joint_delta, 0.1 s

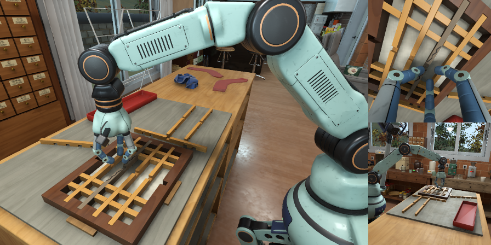R joints -26 30 69 -6 70 27, 519 246 926, 0 -1 -100, 100 0 0, 25, tips 0 -21 147, 17 10 147, -17 11 147. Torso joints 151. Base. Camera 190 555 1275, 35 -80 -49, -91 -42 3

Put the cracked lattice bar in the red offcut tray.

R500502502500503496500t500500500i500500500m500500500
